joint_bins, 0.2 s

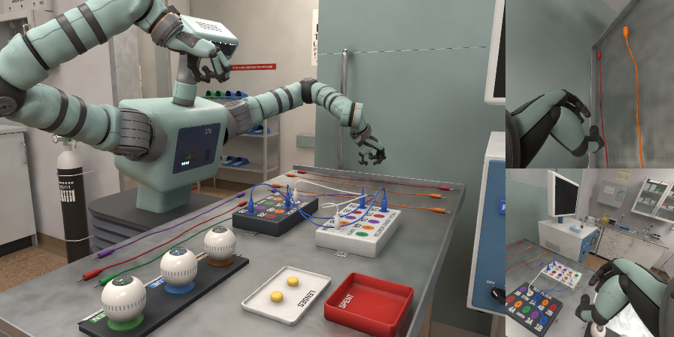R joints 112 113 -47 124 -83 89 -145, 380 -239 1192, 0 50 -87, 100 -1 0, 10, tips 14 23 90, 15 56 91, 5 36 63. L joints 111 86 -99 111 104 -114 123, 518 406 927, -24 25 -94, -72 -70 0, 10, tips 14 -24 90, 15 -56 91, 6 -37 62. Torso joints 155. Base. Camera 857 -873 1194, -51 83 -21, 85 52 0

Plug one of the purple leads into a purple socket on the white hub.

128 128 128 128 128 128 128 32 128 128 128 128 128 128 128 128 128 128 128 128 128 128 128 128 33 128 128 128 128 128 128 128 128 128 128 128 128 128
